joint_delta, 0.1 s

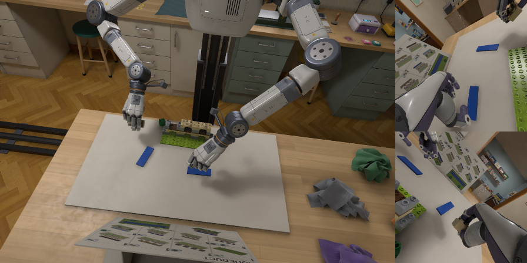R joints -10 56 -36 119 -16 -46 66, 426 -287 72, 26 -9 -96, 96 10 25, 0, tips 16 48 118, 22 56 122, 5 53 121, -11 43 56, -21 38 54. L joints 80 17 -124 78 62 -17 32, 565 -6 73, 0 0 -100, -58 81 0, 26, tips 16 -18 106, 16 -75 108, 6 -43 75, -10 -40 66, -21 -39 60. Torso joints 856. Base. Camera 1040 -44 851, -63 1 -78, -9 99 9

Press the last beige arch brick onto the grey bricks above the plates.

R482481507454444539532500t501507496i499495498m500498499r500500500l501500500 L499500500499500501500499t500500500i500499500m500500500r500500500l500500500 B500500500
